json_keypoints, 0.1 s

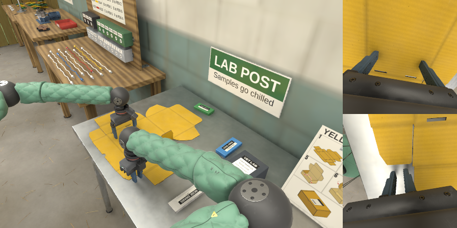R 632 -8 19, 0 0 -100, 100 -2 0, 18. L 795 251 15, 0 0 -100, -98 19 0, 100. Base. Camera 245 -524 787, 62 53 -59, 64 -77 -1
{"right": {"points": [631.5, -8.4, 138.9, 612.4, -8.0, 18.8, 650.6, -8.9, 18.9]}, "left": {"points": [794.7, 250.6, 134.8, 735.9, 262.1, 14.8, 853.6, 239.5, 14.8]}, "base": [0.0, 0.0, 0.000]}

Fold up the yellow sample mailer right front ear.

{"right": {"points": [634.8, -4.4, 132.0, 615.6, -4.3, 12.0, 653.8, -4.8, 12.0]}, "left": {"points": [794.1, 249.8, 122.0, 735.2, 261.6, 2.1, 852.8, 237.9, 1.9]}, "base": [0.0, 0.1, 0.000]}
